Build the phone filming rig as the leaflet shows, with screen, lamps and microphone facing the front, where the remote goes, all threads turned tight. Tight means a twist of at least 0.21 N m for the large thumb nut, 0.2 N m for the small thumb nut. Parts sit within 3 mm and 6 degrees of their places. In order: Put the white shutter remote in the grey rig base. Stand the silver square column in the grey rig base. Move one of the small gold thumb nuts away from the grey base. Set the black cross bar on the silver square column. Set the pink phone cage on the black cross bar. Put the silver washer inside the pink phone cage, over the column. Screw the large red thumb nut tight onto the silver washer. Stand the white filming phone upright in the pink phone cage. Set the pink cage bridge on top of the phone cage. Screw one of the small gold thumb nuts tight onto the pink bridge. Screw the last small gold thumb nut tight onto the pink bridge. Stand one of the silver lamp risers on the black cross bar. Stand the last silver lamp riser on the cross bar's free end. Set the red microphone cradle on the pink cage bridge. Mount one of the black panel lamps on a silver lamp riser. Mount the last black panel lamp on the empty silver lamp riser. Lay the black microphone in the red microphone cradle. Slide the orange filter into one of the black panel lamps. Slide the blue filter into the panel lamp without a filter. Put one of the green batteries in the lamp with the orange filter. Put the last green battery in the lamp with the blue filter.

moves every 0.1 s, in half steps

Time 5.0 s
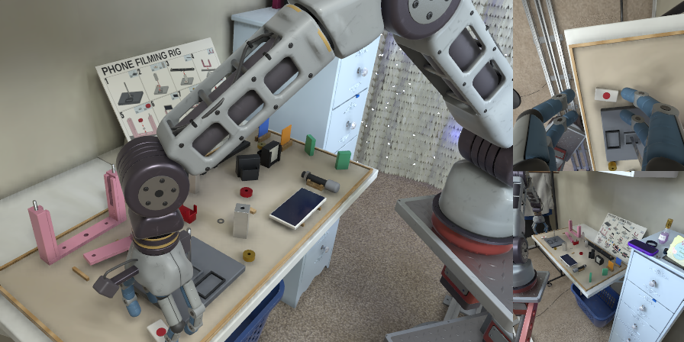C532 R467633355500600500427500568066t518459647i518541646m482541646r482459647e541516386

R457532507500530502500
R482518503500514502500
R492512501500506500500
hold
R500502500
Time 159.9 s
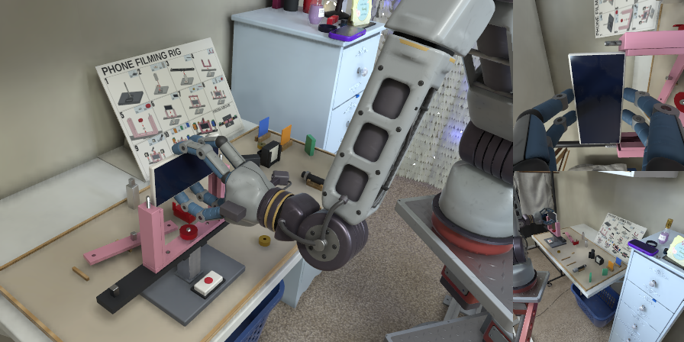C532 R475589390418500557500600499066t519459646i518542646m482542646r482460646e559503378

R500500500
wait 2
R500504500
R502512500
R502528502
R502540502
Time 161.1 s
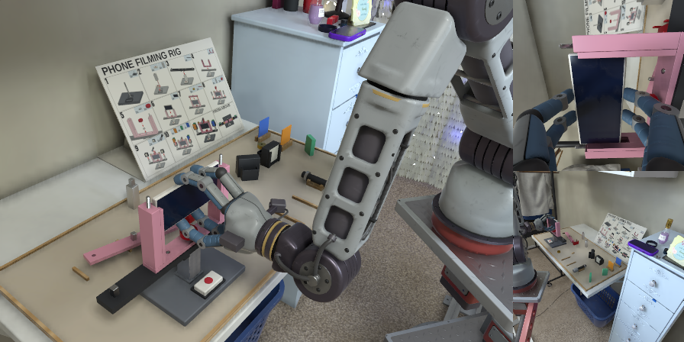C532 R475603390418500557500600499066t519459646i518542646m482542646r482460646e551514372

R500514500
hold
R500502500
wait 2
Rt500508500i500487499m500487499r500512499
Rt500499500i500500501m500499500r500501500
Ri500501500m500501500r500499500
hold
Rt500499500r500499500
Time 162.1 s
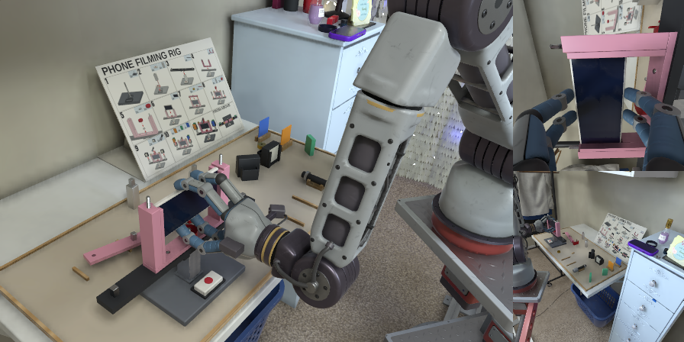C532 R475605390418500557500600499070t519458647i518544647m482544646r482458647e550515371

Ri500500499m500499500r500499500
Rt500495500i500503500m500504500r500495500
Rt500494500i500506500m500506500r500494500
Rm500505500
Ri500502500m500502500r500497500
Ri500499500m500499500
hold
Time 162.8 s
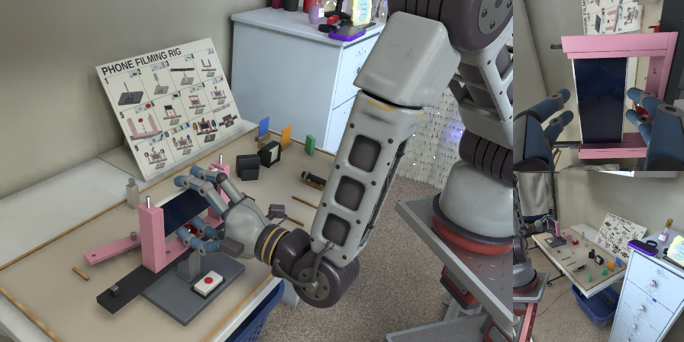C532 R475605390418500557500600499082t519452647i518549646m482550646r482452647e550515371

hold
R506500496
R515500491
R525500482
R532502478
R530502480
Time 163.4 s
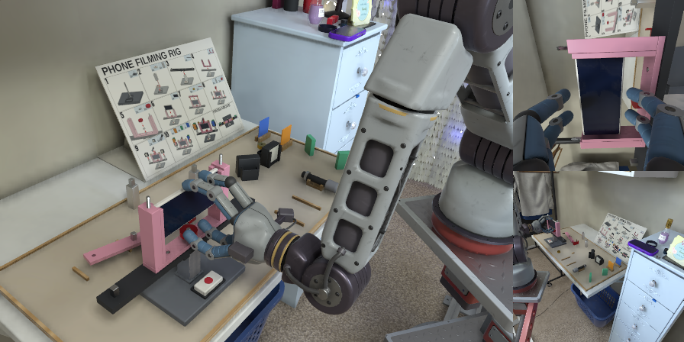C532 R480605387418500557500600499081t519452647i518549646m482549646r482452647e552515369

R521500486
R511500493
hold
hold
hold
R498490502t500501500i500498500m500498500r500502500
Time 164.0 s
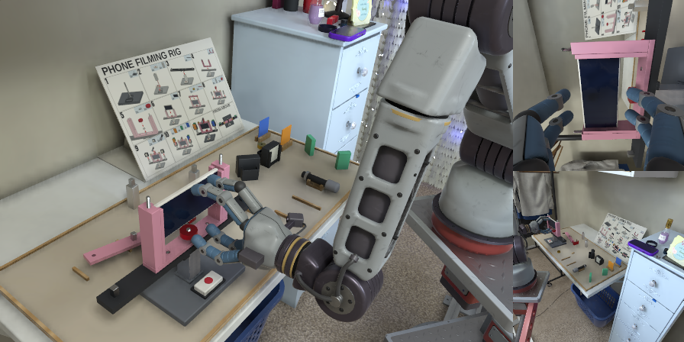C532 R483605385418500557500600499081t519452647i518549646m482549646r482452647e554515367

R498474504498500498500t500505500i500494500m500494500r500505500
R493450508492500493500t500508500i500491500m500491500r500509500
R487428511489500487500t500510500i500489500m500490500r500510500
R481410517483500483500t500509500i500489500m500489500r500511500
R476404522480500478500t500509500i500489500m500489500r500510500
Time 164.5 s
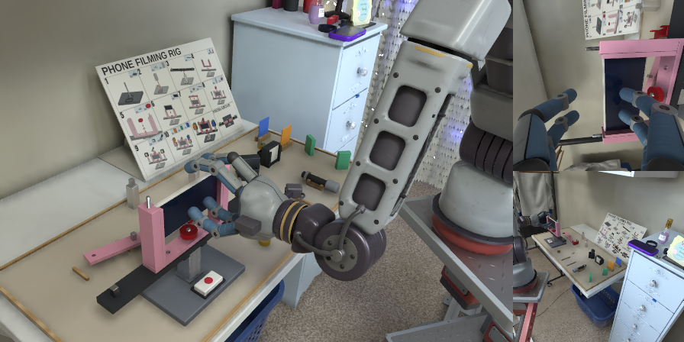C532 R480592387418510556507599492059t519463647i518537646m482538646r482463647e564500378

R474416526476500476500t500505500i500495500m500495500r500505500
R472438526474500472500t500505500i500496500m500496500r500504500
R470466526474500472500t500506499i500492499m500492499r500508499
R468484528472500472500t500501500i500499500m500499500r500501500
R466498529472500470500t499500500i500501500m500500501r500499500
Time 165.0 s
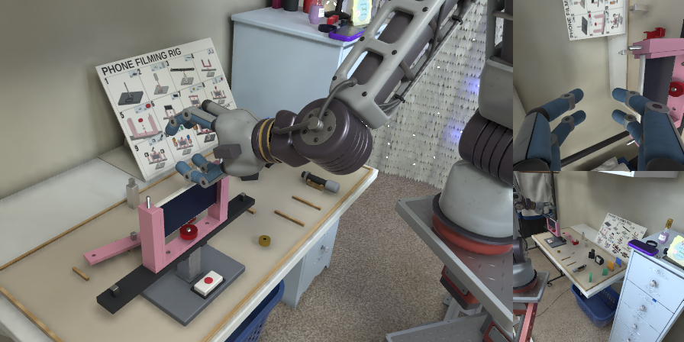C532 R473579394424541551529591471040t519471646i518528646m482528646r482472646e577487396

R466502529472502470500t500499500m500502500r500498500
R468506530472502470500
R468510530472502470500
R468510530472502470500
R466516529472502470500
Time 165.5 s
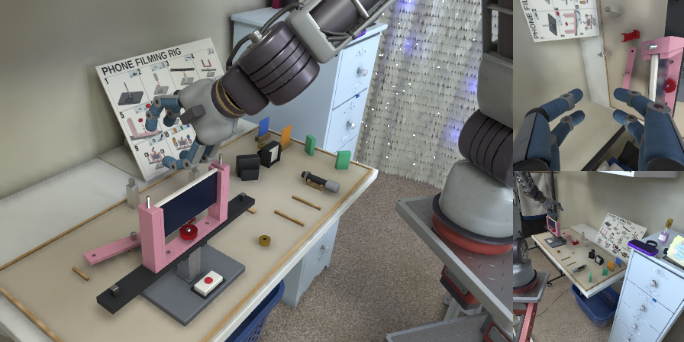C532 R465582401439569539550571451044t519470646i518530646m482530646r482470646e576485404

R466526529472502470500
R466540529474502470500
R466558529474502470500
R466576529474502470500
R468598528474504470500
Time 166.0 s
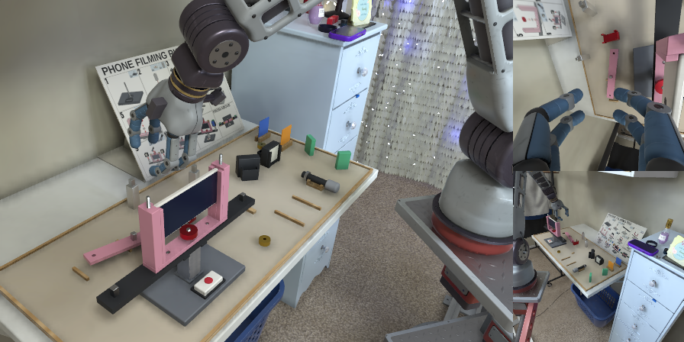C532 R458592408459588524563546438044t519470646i518530646m482530646r482470646e562492410

R468610528476504470500
R470618528476502470500
R470618528478502472500
R472610524480504476500
R476596520484504479500
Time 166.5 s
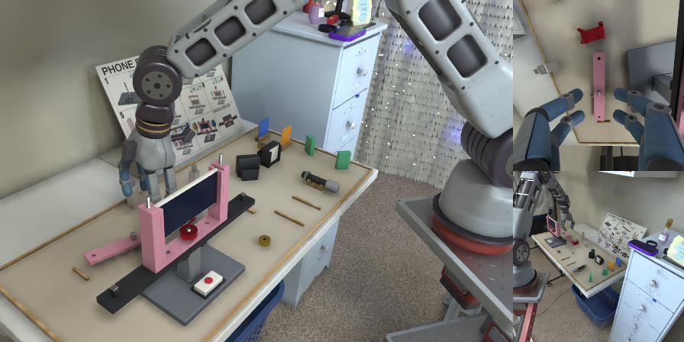C532 R450623415485599504569513429044t519470646i518530646m482530646r482470646e539510416

R483572515487502485500
R489552509491500491500
R496528506
R500514502
R500502498500500500500
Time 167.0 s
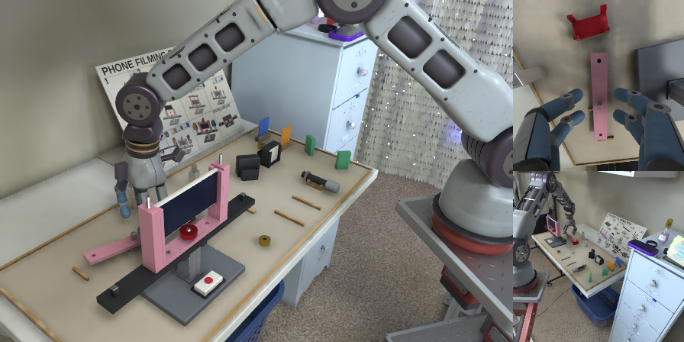C532 R447635417493600497569503428044t519470646i518530646m482530646r482470646e531520419

hold
R500500500
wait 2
R502506502
R502512502498500498500
R502526502
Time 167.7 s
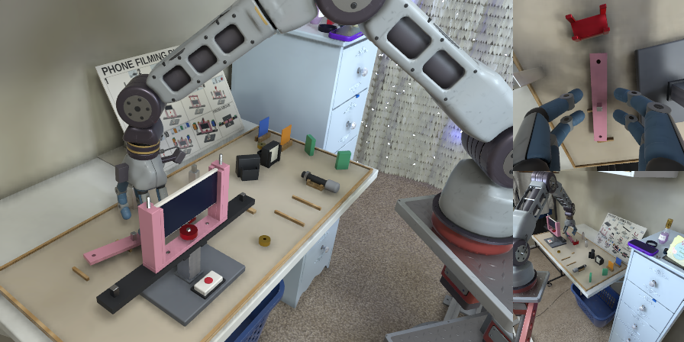C532 R448636417493600497569502428044t519470646i518530646m482530646r482470646e530521419

R500534502
R500542500
R498538498
R498532498
R500520500
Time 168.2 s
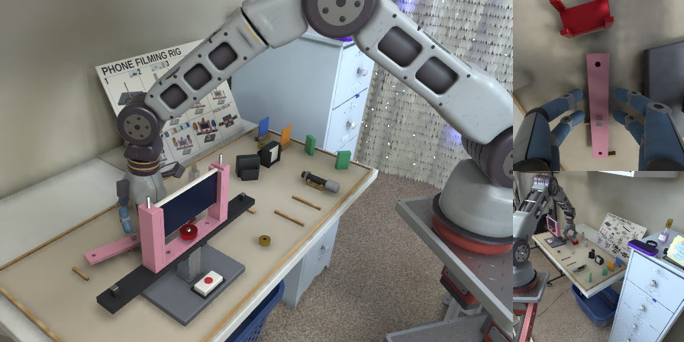C532 R447644417494600497569502428044t519470646i518530646m482530646r482470646e527526419

R500510500
hold
hold
Rt500503500i500498500m500497500r500503500
Rt500506500i500494500m500494500r500506500
Rt500509500i500491500m500491500r500510500
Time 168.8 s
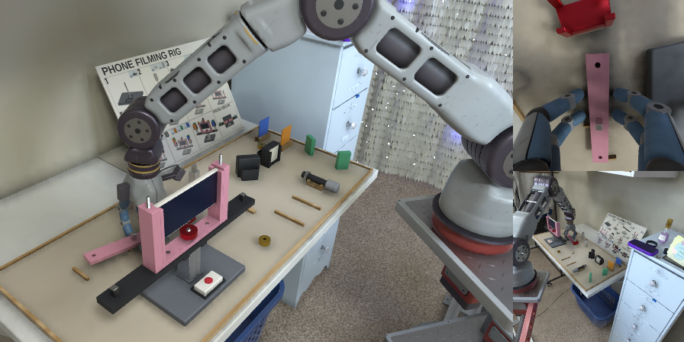C532 R448646417494600497569502428040t519473646i518529646m482528646r482473646e526526419

Rt500510500i500489500m500489500r500510500
Rt500504500i500489500m500496500r500504500
Rt500499500i500496500m500501500r500499500
Rt500505498i500493498m500492497r500508497
Rt500516494i500479492m500477491r500523491
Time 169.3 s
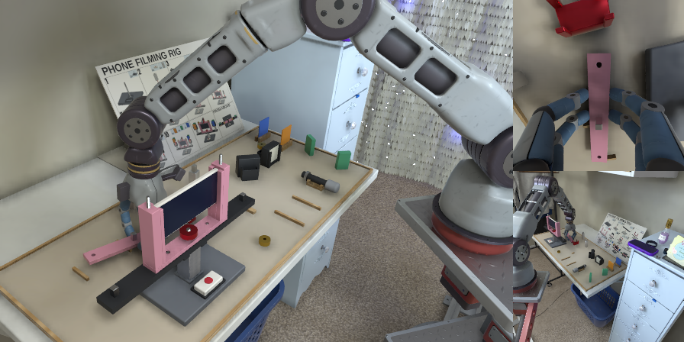C532 R448646417494600496569501428028t519479646i518523647m482522646r482479646e526526419

Rt500525489i500466484m500466484r500534483
Rt500526488i500463481m500462481r500537481
Rt500524488i500464482m500463481r500535482
Rt500523489i500466484m500465483r500534483
Rt500522490m500466484r500532484
Ri500467485
Rt500521490i500468485m500467484
Rr500531485
R500496500
R500490500
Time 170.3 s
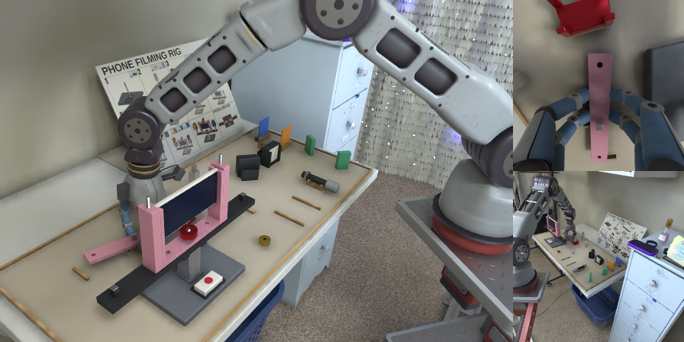C532 R448646417494600497569502428024t519482646i518522646m482521646r482481646e527526419

R502474498500498500500
R504456496
R513432491500496500500
R521416486500496498500
R528398480500494498500
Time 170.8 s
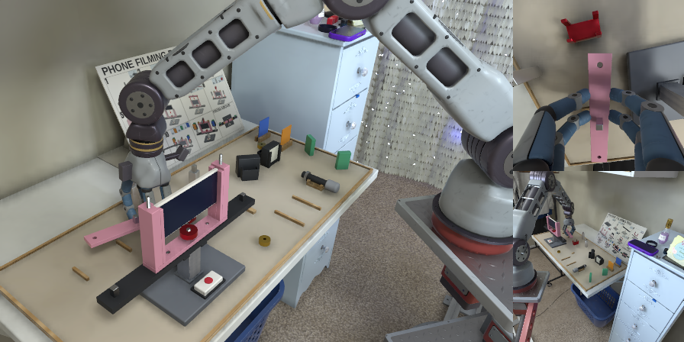C532 R451631415495600497571501430024t519482646i518522646m482521646r482481646e532518419

R532390476502492498500
R540384473502492498500
R542384471502492496500
R547386468502490496500
R549390466502488496500
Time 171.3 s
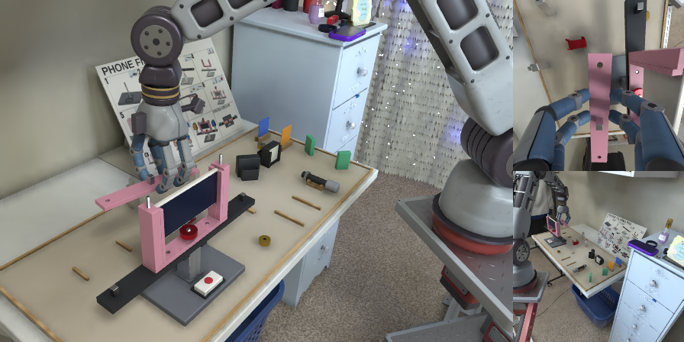C532 R460605408496600498576502435024t519482646i518522646m482521646r482481646e547502415

R555402460502486496500
R559420459502486496500
R557442460502488496500
R551462466500490496500
R536484475500492496500
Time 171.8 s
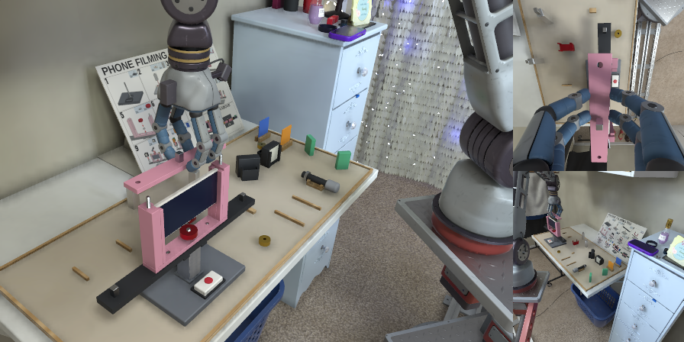C532 R474587399499600500582501443024t519482646i518522646m482521646r482481646e562491412

R525496482500494498500
R511504491
hold
R500504500
hold
hold
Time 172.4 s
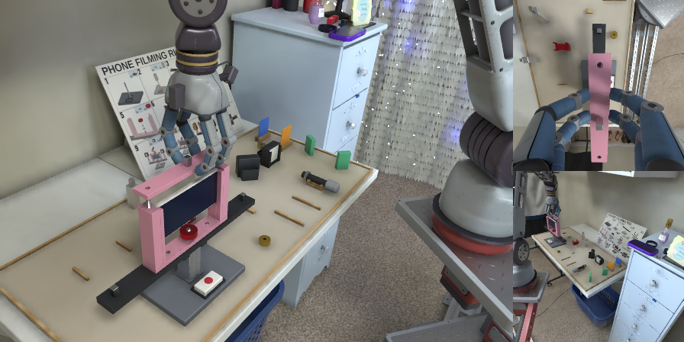C532 R477587397500600500584500445024t519482646i518522646m482521646r482481646e564490411

hold
R500504500
R500508500
R500514500
R500518502
R500520502
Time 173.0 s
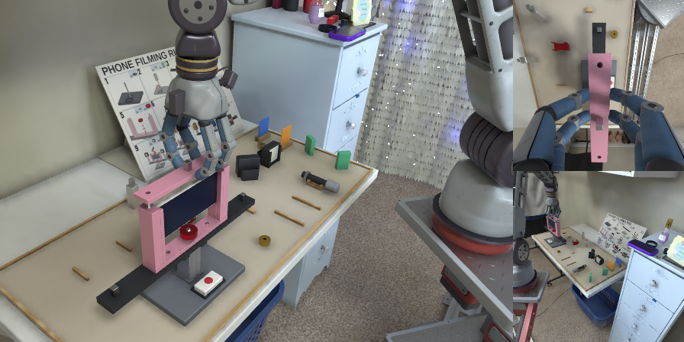C532 R477589397500600500584500445024t519482646i518522646m482521646r482481646e564491411

R500520500
R500518500
R500516500
R500508502
hold
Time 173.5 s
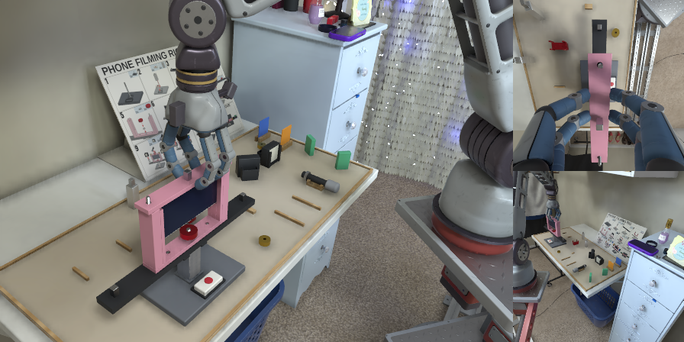C532 R477593397500600500584500445024t519482646i518522646m482521646r482481646e562492411

hold
R500502500t500511496i500483494m500482494r500516494
Rt500499500i500499500m500499500r500501500
Ri500501500m500501500r500499500
hold
Rt500499500
Ri500500499m500500499r500499500
Rt500495500i500504500m500504500r500495500
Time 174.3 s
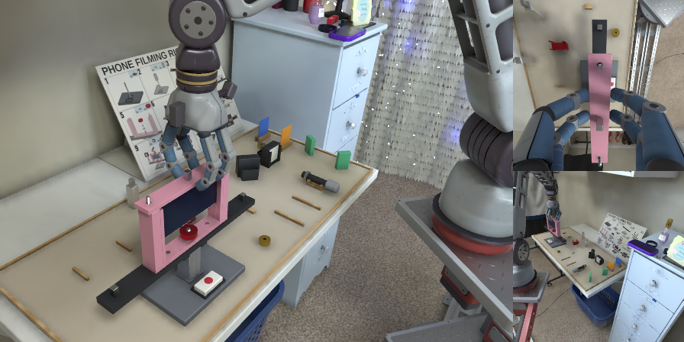C532 R477594397500600500584500445029t519480646i518524646m482523646r482479646e562492411

Rt500492500i500507500m500507500r500491500
Rr500493500
Ri500503500m500503500
Ri500499500
Rt500499501
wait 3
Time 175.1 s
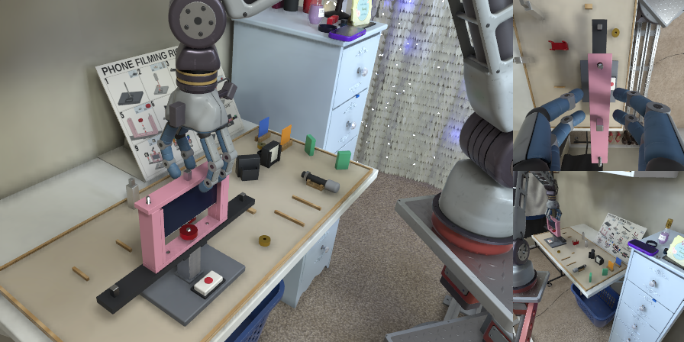C532 R477594397500600500584500445042t519471647i518529646m482530646r482471646e562492411

R500494500
R502490500
R506480504500504500500
R513474509500508500500
R531468520500518500500
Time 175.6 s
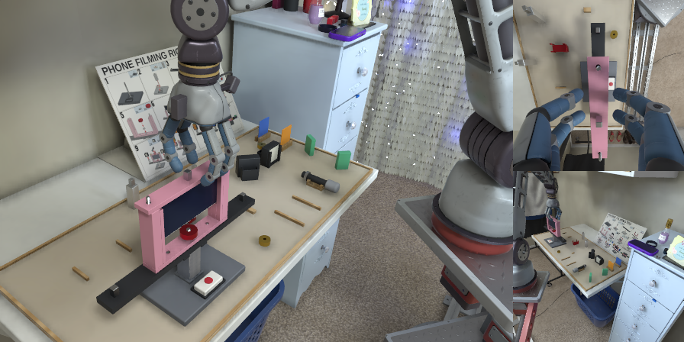C532 R478590398500600500582500443042t519471647i518529646m482530646r482471646e564490411

R548468530500528500500
R567480541500542500500
R578496548500550500500
R584524553500552500500
R580548550500548498500
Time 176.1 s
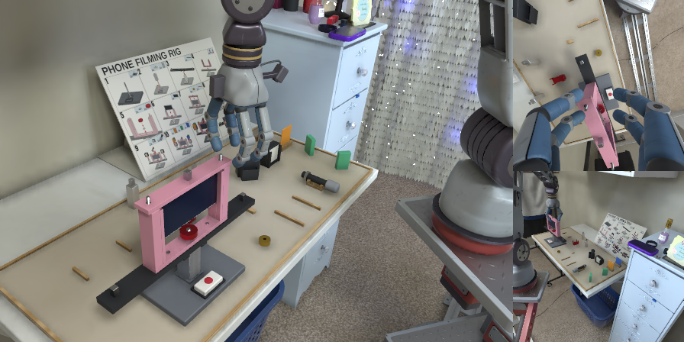C532 R495588408499600500557501418042t519471647i518529646m482530646r482471646e580483416

R571576546500544498500
R563592539500538498500
R554604532500532500500
R546608528502528500500
R536608523502522500500
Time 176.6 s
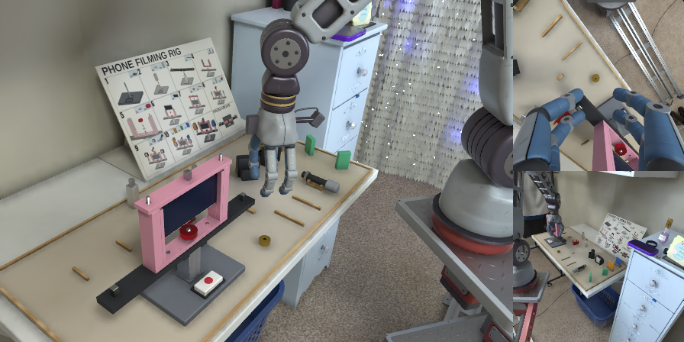C532 R509608417499600499531500405042t519471647i518529646m482530646r482471646e579483419

R529604518500516500500
R517596511500510500500
R510590505500506500500
R504576502
R502560502
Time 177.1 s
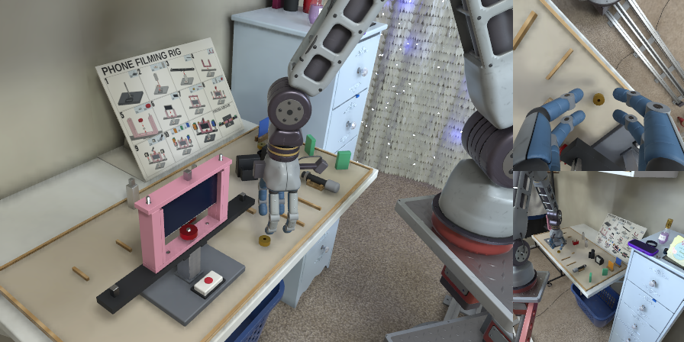C532 R514635420500600500520500402042t519471647i518529646m482530646r482471646e563491420

R500540500
R500526500
R500512500
hold
hold
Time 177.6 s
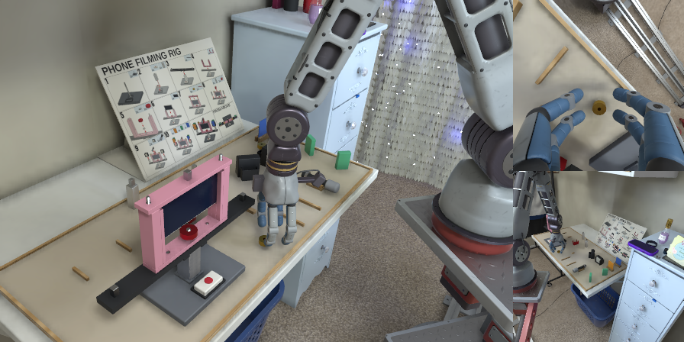C532 R514641420499600500520500402042t519471647i518529646m482530646r482471646e558494420

hold
R500504500t500503500i500498501m500497501r500503501
R500512500500502500500t500504499i500497500m500496500r500503500
R500520500t500510497i500488497m500487497r500513497
R500522500t500501500i500498500m500498500r500501500
R500520500m500502501
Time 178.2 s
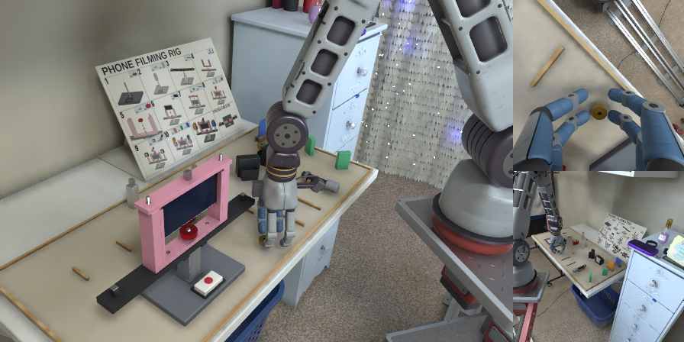C532 R514644420499600500519500402028t519478645i518522645m482521645r482479645e555496420

R500516500
hold
Ri500501500
R500500500
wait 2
Rt500504500i500497500m500496500r500503500
Rt500507500i500493500m500493500r500507500
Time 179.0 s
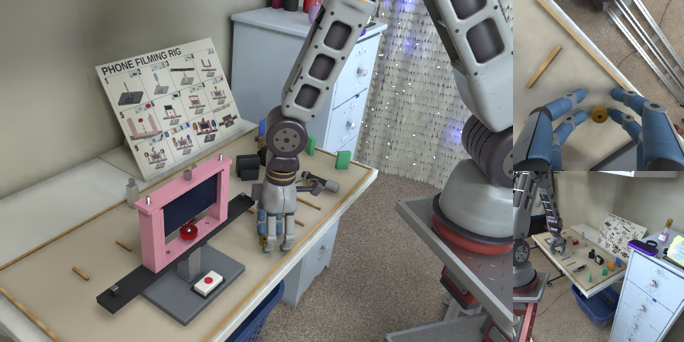C532 R514646420499600500519500402034t519475647i518525646m482525647r482474647e553497420

Rt500510500i500490500m500490500r500510500
Rt500505500i500495500m500495500r500505500
Rt500504500i500495500m500495500r500505500
Rt500502499i500497499m500495498r500504498
Rt500505498i500492497m500490496r500510497
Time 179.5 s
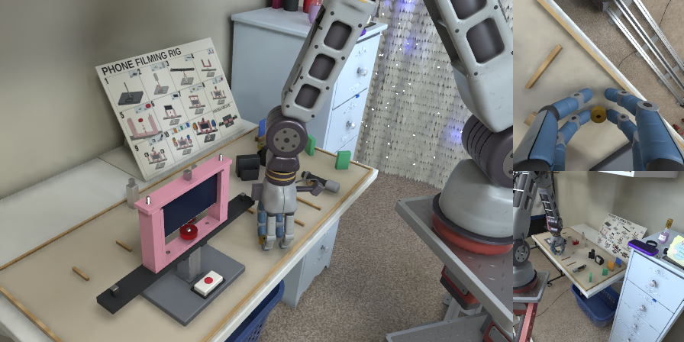C532 R514646420499600500519500402016t519485647i518516646m482519647r482481647e553497420

Rt500508496i500488495m500484494r500515494
Rt500508496i500488495m500483493r500517493
hold
Ri500497499r500516494
Rt500496502i500506502m500493498r500507498
